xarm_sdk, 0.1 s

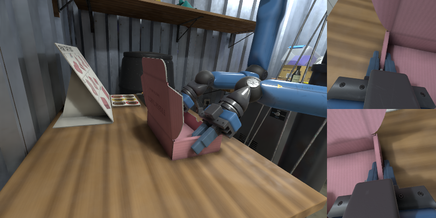R 524 -108 843, 73 12 -67, 17 -99 1, 14. L 486 116 854, 74 22 -64, 23 -97 -6, 15. Base. Camera 645 436 1068, -20 -92 -32, -98 19 7
right.set_servo_cartesian([523.9, -108.3, 842.8, 178.9, -47.8, 10.4])
right.set_gripper_position(130)
left.set_servo_cartesian([485.6, 115.7, 854.3, -174.2, -50.0, 9.1])
left.set_gripper_position(132)
base.move(0.0, 0.0, 0.0)

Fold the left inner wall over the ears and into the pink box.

right.set_servo_cartesian([527.5, -111.1, 827.2, 178.9, -49.8, 9.5])
right.set_gripper_position(119)
left.set_servo_cartesian([490.5, 114.5, 837.7, -176.3, -49.8, 9.9])
left.set_gripper_position(116)
base.move(0.1, 0.0, 0.0)
